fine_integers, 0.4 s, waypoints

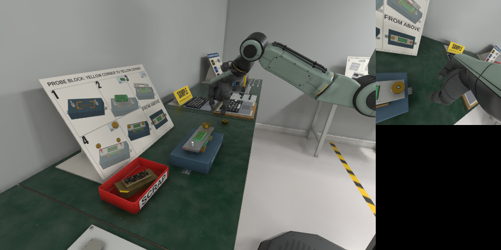R 550 64 117, -1 0 -100, 92 -38 -1, 28, tips 19 24 149, 20 88 150, 8 53 89, -13 49 80. Camera 206 703 353, 56 -72 -40, -78 -62 3
55040,6355,11661,-26065,-17410,96,2754,1920,2378,14876,1954,8814,14985,820,5272,8939,-1321,4857,7994

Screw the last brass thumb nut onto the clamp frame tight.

56720,-5271,5251,-22872,-21607,54,2819,1883,2340,14848,1918,8807,14951,815,5265,8942,-1333,4866,7974
